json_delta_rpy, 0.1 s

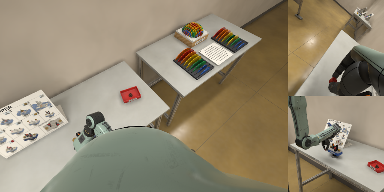R 313 286 126, 1 0 -100, -49 87 0, 2, tips 20 41 148, 21 72 150, 9 53 77, -13 50 69. Base. Camera 98 -10 988, 53 -8 -85, -15 -99 0

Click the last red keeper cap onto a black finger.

{"arm": {"position": {"x": 9.3, "y": 7.7, "z": 17.3}, "grip": 0.00, "middle": {"middle_x": 0.0, "middle_y": 0.6, "middle_z": -1.0}, "ring": {"ring_x": 0.0, "ring_y": 1.4, "ring_z": -0.7}}}
